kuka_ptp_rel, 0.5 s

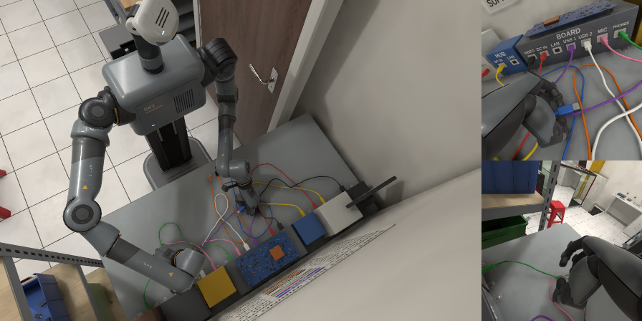R joints 73 52 -87 69 -94 104 12, 530 -281 125, 15 -20 -97, -91 -41 -6, 10, tips 17 28 107, 26 65 109, 6 44 75, -13 40 66. L joints -7 13 -33 107 -12 -63 62, 484 99 0, 3 -29 -96, -94 -33 7, 5, tips 18 -31 106, 25 -61 107, 6 -44 73, -13 -41 66. Torso joints 766. Base. Camera 674 -149 1342, -26 25 -93, 53 84 7

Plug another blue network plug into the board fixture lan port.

L: GRIP(3.9)
L: SET_thumb({thumb_x 0.2, thumb_y -2.8, thumb_z -0.5})
L: SET_index({index_x -0.2, index_y 3.7, index_z -1.0})
L: SET_middle({middle_x 0.0, middle_y 0.0, middle_z 0.8})
L: SET_ring({ring_x 0.0, ring_y 1.0, ring_z -0.2})
